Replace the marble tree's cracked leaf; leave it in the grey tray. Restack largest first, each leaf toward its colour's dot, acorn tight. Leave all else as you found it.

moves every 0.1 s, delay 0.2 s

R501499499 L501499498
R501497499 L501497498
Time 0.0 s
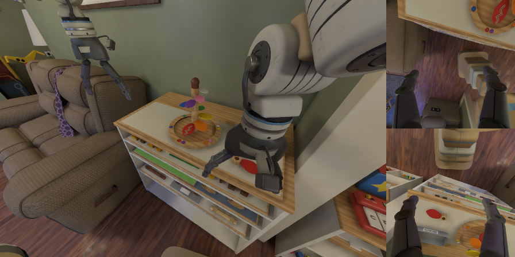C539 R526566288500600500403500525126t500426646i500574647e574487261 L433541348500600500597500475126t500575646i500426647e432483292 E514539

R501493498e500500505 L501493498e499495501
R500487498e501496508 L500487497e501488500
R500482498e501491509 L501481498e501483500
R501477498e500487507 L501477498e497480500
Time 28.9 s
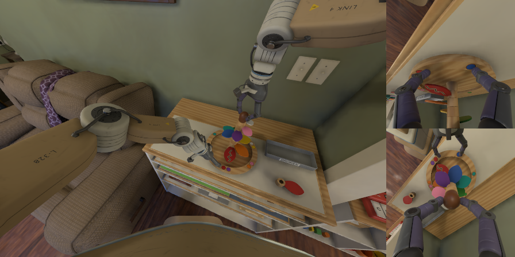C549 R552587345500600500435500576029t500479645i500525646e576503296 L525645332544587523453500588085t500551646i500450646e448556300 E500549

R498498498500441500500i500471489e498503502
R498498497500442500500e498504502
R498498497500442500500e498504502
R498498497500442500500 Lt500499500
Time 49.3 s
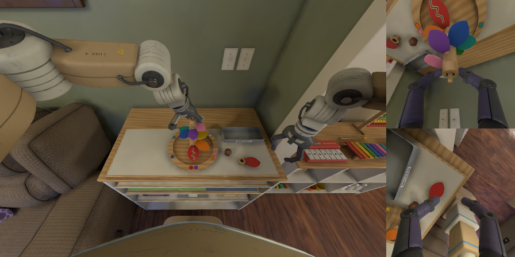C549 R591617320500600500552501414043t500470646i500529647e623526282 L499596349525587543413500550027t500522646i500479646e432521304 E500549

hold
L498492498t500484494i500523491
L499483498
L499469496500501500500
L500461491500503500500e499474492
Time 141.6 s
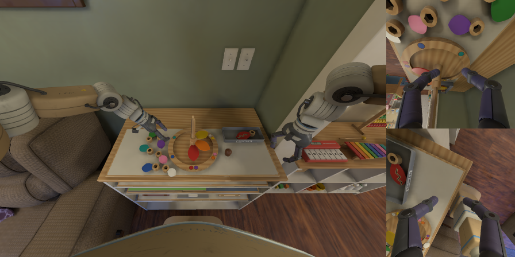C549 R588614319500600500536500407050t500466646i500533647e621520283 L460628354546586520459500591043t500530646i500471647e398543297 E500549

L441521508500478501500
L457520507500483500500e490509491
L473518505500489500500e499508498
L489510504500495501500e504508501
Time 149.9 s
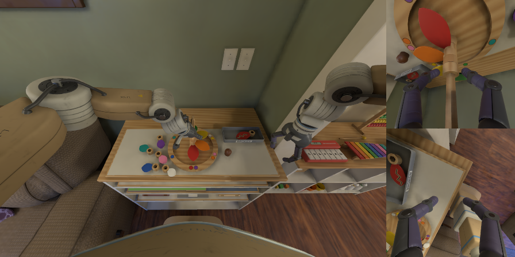C549 R588614319500600500536500407050t500466646i500533647e620520283 L499621348525586545412500548043t500530646i500470647e431540305 E500549

L462491483500514500500
L448508489500522501500e435502488
Re498501502 L437520496499529500500e428508479
L433525501499533500500
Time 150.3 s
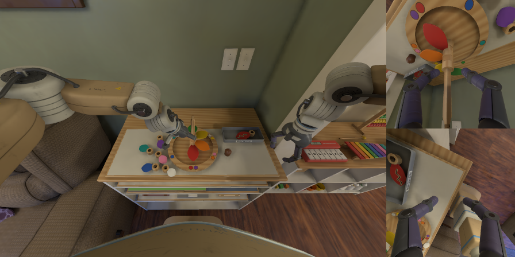C549 R588614319500600500536500407050t500466646i500533647e619520283 L487616342530586541420500559043t500530646i500470647e411538303 E500549

L434527503500534500500
L434527503500535500500
L435527503500534500500
L440527503500532500500
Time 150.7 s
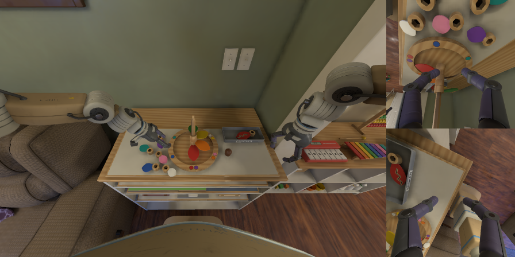C549 R588614319500600500536500407050t500466646i500533647e621520283 L461627342545586522455500589043t500530646i500470646e390542293 E500549

L458524502500525500500
L475519501501517501500
L489512500501508501500
L497505499
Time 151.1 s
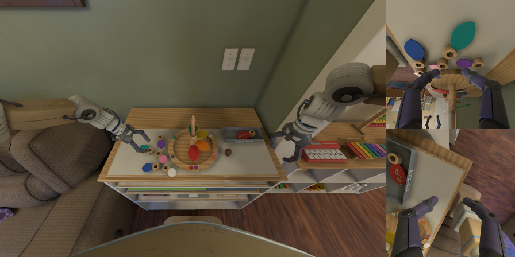C549 R588614319500600500536500407050t500466646i500533647e621521283 L439638343551586502495501600043t500530646i500470646e392546294 E500549

L500501498
L501500498500500500500
hold
hold
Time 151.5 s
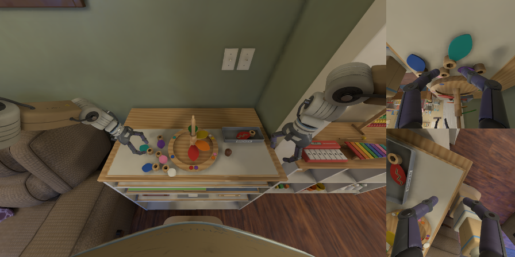C549 R588614319500600500536500407050t500466646i500533647e620520283 L437641343550586500499500600043t500530646i500470646e393547295 E500549

hold
L500498498
L503501498
L508508498
L510514498
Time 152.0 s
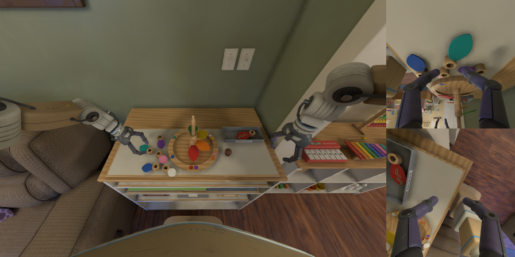C549 R588614319500600500536500407050t500466646i500533647e620521283 L438642343550586500499500600043t500530646i500470646e394547295 E500549

L508517499
L504515499t500489500i500512500
L502509498
L500504498t500489500i500512500
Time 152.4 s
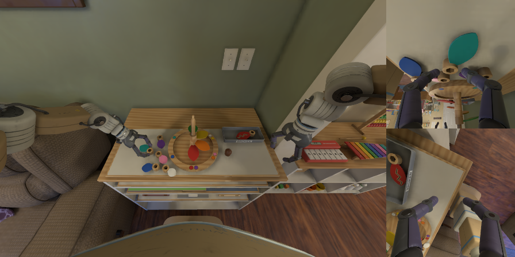C549 R588614319500600500536500407050t500466646i500533647e620520283 L441649343550586500500500600039t500528646i500472647e398552296 E500549

Lt500497499i500506498
Lt500491496i500515494
Lt500485494i500523490
Lt500484494
L500498499500501500500t500483494i500523491
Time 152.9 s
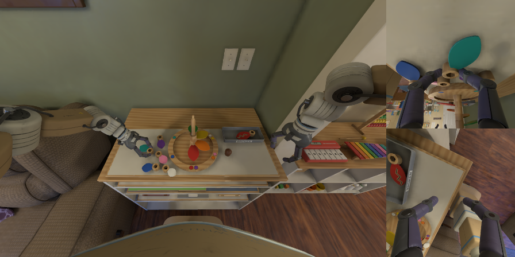C549 R588614319500600500536500407050t500466646i500533647e620521283 L441650343550586500499500600026t500521646i500479646e398553296 E500549

L500497499
L501490499
L503480499
L511465500
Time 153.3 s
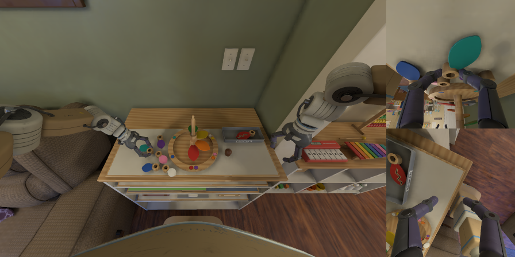C549 R588614319500600500536500407050t500466646i500533647e620521283 L441649343550586500500500600025t500521646i500479646e398553296 E500549

L521454501e499470504
L532446502500499500500e504467506
L539443503e511468507
L542442504
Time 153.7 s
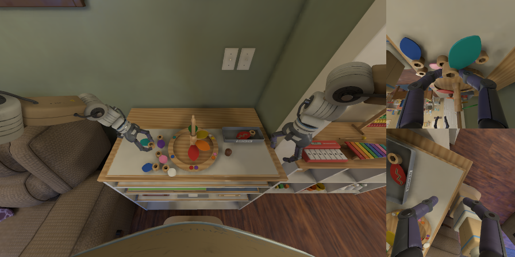C549 R588614319500600500536500407050t500466646i500533647e621520283 L450631344550587501499500600025t500521646i500479646e396540297 E500549

L544444503
L544445503
L545446504
L549448504
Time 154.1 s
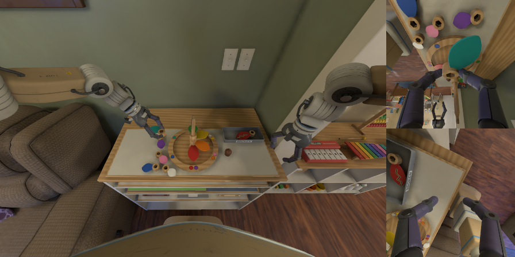C549 R588614319500600500536500407050t500466646i500533647e620521283 L468608346550587501499500600025t500521646i500479646e403528299 E500549

L551453504500499500500
L550459504
L546466504
L532481502
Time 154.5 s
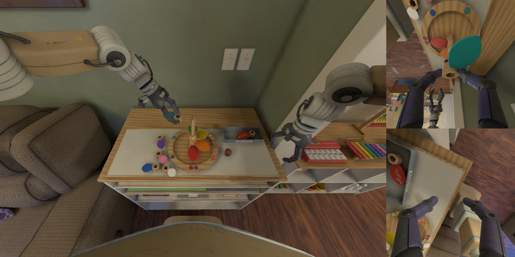C549 R588614319500600500536500407050t500466646i500533647e620521283 L489588348550587501498500600025t500521646i500479646e420518302 E500549

L517495500
L505502499
L500503499
hold
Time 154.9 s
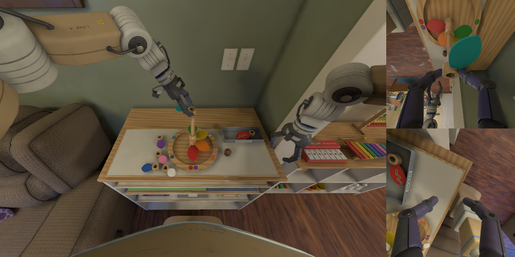C549 R588614319500600500536500407050t500466646i500533647e620521283 L499584350550587501498500600025t500521646i500479646e429517302 E500549

hold
L499499498
hold
hold
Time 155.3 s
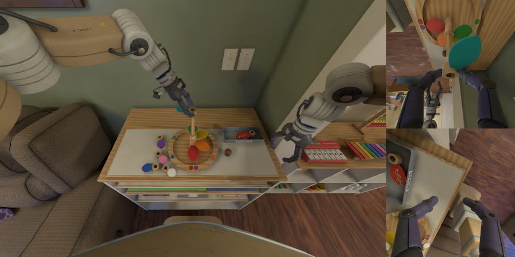C549 R588614319500600500536500407050t500466646i500533647e620521283 L499585350550587501498500600025t500521646i500479646e430517302 E500549

L498501498
L499504497
L500509497
L500515497500499500500
L499521497
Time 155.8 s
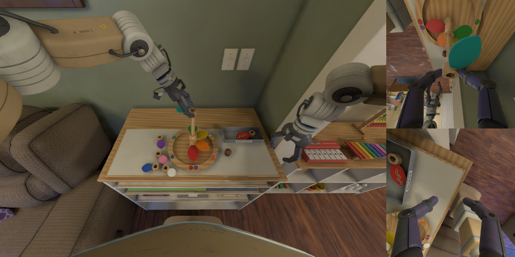C549 R588614319500600500536500407050t500466646i500533647e620521283 L499586349550587501498500600025t500521646i500479646e429518303 E500549

L498527498
L498536499501500500500
L499545498
L499545498
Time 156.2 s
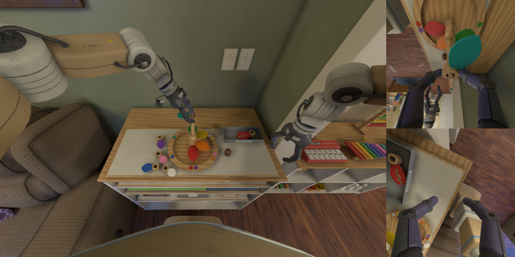C549 R588614319500600500536500407050t500466646i500533647e620521283 L499599349550587501498500600025t500521646i500479646e429526304 E500549

L498540498
L498528498
L499515498t500488496i500518494
L498505498t500496499i500506499
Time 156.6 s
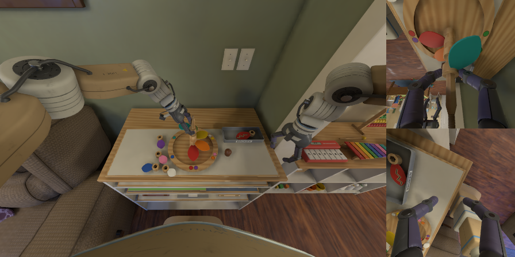C549 R588614319500600500536500407050t500466646i500533647e620521283 L499615349550587501498500600025t500521646i500479646e431536305 E500549

L498501498t500501500i500499500
Lt500503500i500497500
L499499499t500505500i500495500
Lt500508500i500493500
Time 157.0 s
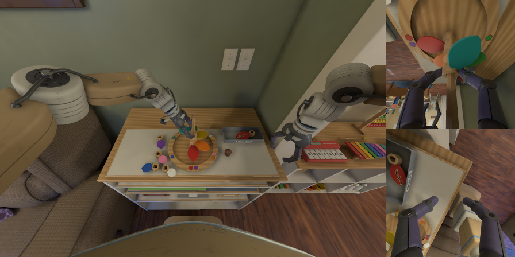C549 R588614319500600500536500407050t500466646i500533647e620521283 L499618349550587502498499600028t500522646i500477647e431538305 E500549

Lt500506500
hold
Li500499500
hold
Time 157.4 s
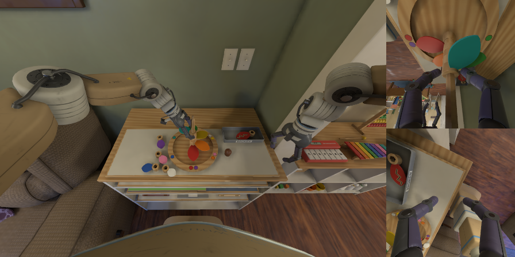C549 R588614319500600500536500407050t500466646i500533647e620521283 L499618349550587502498499600042t500530646i500471647e431538305 E500549

hold
L496491498
L491483497
L480477495500499500500
L469477491500498500500e469481496
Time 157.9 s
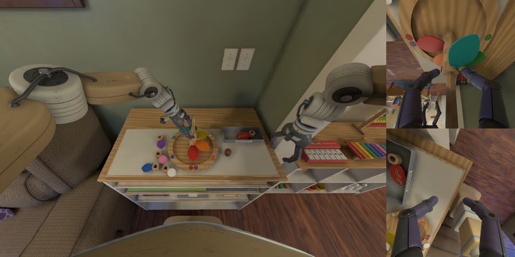C549 R588614319500600500536500407050t500466646i500533647e620521283 L498615349550587502497499600043t500530646i500470647e428536305 E500549

L458488482499494500500
L451503472499490500500
L448514464499487499500
L449522460499485499500
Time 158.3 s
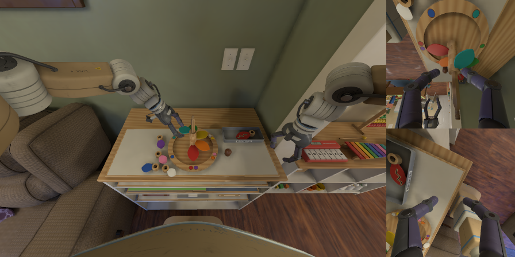C549 R588614319500600500536500407050t500466646i500533647e620520283 L481611343549587507488499599043t500530646i500470647e408531301 E500549

L453530461500485500500
L458536464500485500500e461520474
L460541466499485500500
L464543469499485500500
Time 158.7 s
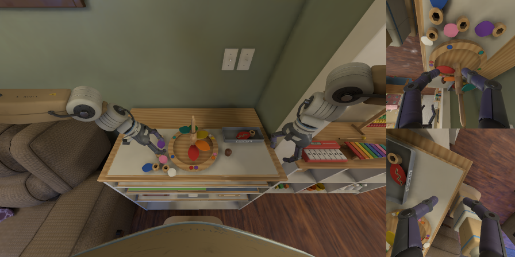C549 R588614319500600500536500407050t500466646i500533647e621521283 L462623328547586518466499594043t500530646i500470647e386539290 E500549

L475537478499489500500
L485528486500493500500
L494516494
L499507498
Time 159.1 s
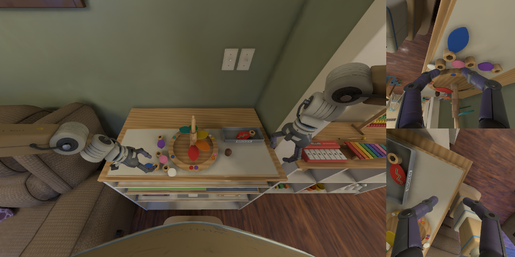C549 R588614320500600500536500407050t500466646i500533647e621521283 L450639318544587524451500587043t500530646i500470647e377548281 E500549

L501501499500500500500
hold
hold
hold
hold
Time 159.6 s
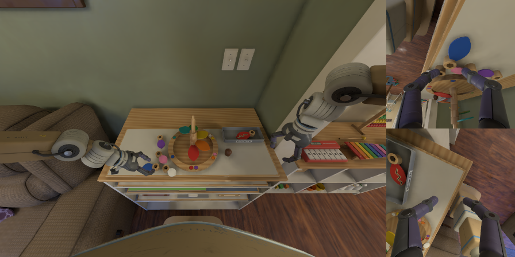C549 R588614320500600500536500407050t500466646i500533647e620521283 L450641318543587525450500587043t500530646i500470647e377550281 E500549

L502498500
hold
hold
L500499499
hold
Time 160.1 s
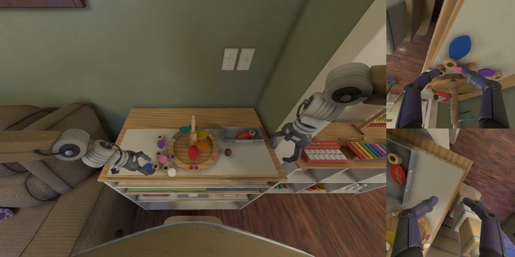C549 R588614320500600500536500407050t500466646i500533647e620521283 L450641318543587525450500587043t500530646i500470647e377550281 E500549

L500500499
L504505501
L507512503
L507517503
L505517502t500494500i500506500
L502512500t500488500i500512500
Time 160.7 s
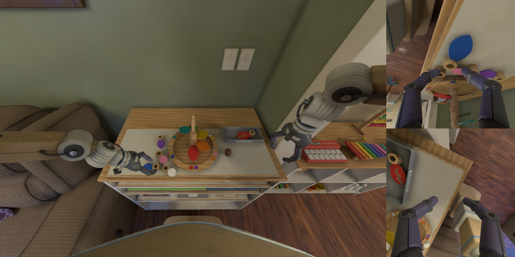C549 R588614320500600500536500407050t500466646i500533647e620521283 L452645319543587525450500587043t500530646i500470647e380553283 E500549

L500506499t500488500i500512500
L500502499t500498500i500505499
Lt500494497i500512495
Lt500488494i500521491
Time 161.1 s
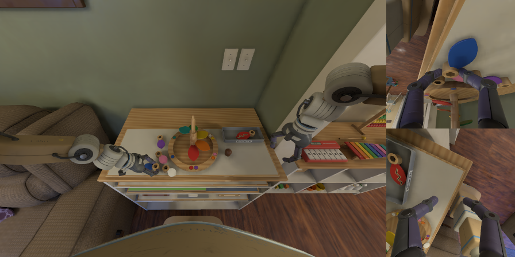C549 R588614319500600500536500407050t500466646i500533647e620521283 L453650320543587525450500587027t500522647i500478648e381556284 E500549

Lt500484493i500523490
L500497499t500484494i500522491
L500490499
L502481500500499500500i500523491
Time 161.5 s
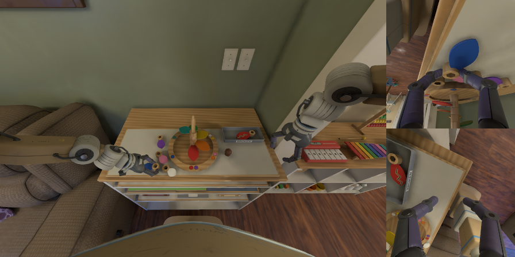C549 R588614320500600500536500407050t500466646i500533647e620521283 L453650320543587525450500587025t500521645i500480646e382556284 E500549

L509467505500496500500e503482508
L518455510500493500500e509474515
L527447515500491500500e518471521
L533445519500489500500e527469525
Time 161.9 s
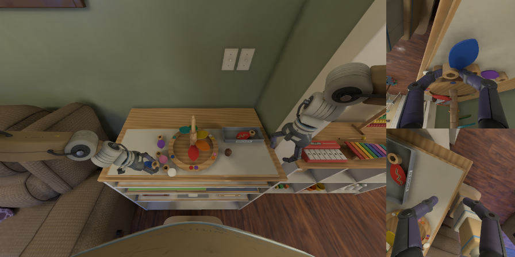C549 R588614320500600500536500407050t500466646i500533647e621521283 L456640322542587527446500584025t500521645i500480646e382548287 E500549

L536443521500487500500e536464528
L537443521500487500500
L536444520500487500500
L536443521500487500500
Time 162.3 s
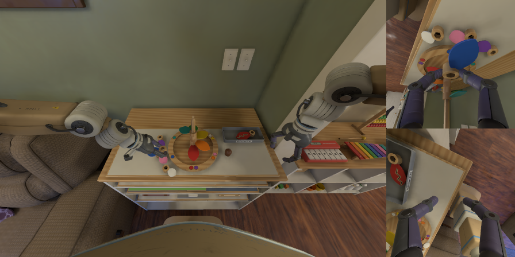C549 R588614319500600500536500407050t500466646i500533647e620521283 L469617330537586534433500574025t500521645i500480646e395534296 E500549

L537445521499487500500
L539447522499487500500
L540456523500487500500
L538468521501489500500e555480500
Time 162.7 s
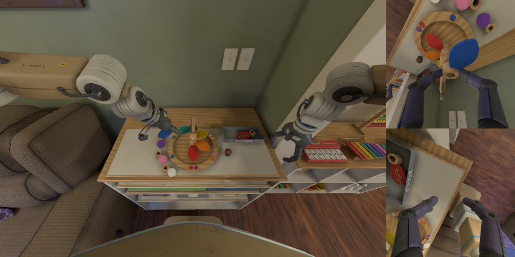C549 R588614319500600500536500407050t500466646i500533647e620520283 L485594340531587539420500561025t500521645i500480646e416518301 E500549

L526485515501493500500e539490499
L514497509501496500500
L504503503
L500503500
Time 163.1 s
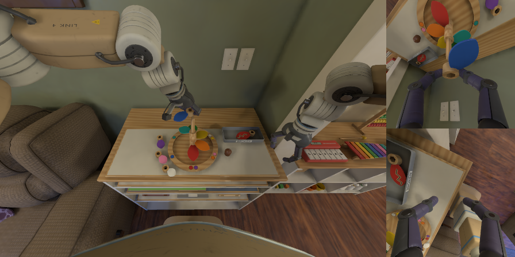C549 R588614319500600500536500407050t500466646i500533647e619520283 L498583348524587543413500549025t500521645i500480646e432513301 E500549

hold
hold
hold
hold
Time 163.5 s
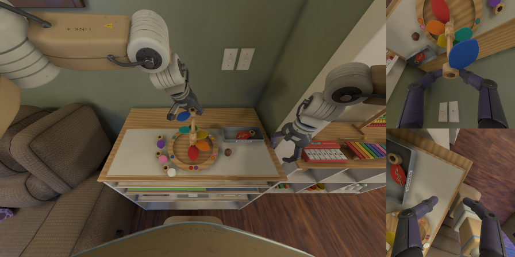C549 R588614319500600500536500407050t500466646i500533647e620521283 L500584349524587544413500549025t500521645i500480646e433514301 E500549

hold
L497499498
L497499498
hold
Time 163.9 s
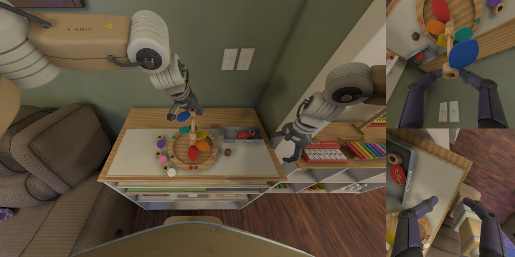C549 R588614319500600500536500407050t500466646i500533647e620521283 L499585349524587544413500549025t500521645i500480646e432514301 E500549

hold
L499501498
L499503499
L499508499
L499512499499500499500
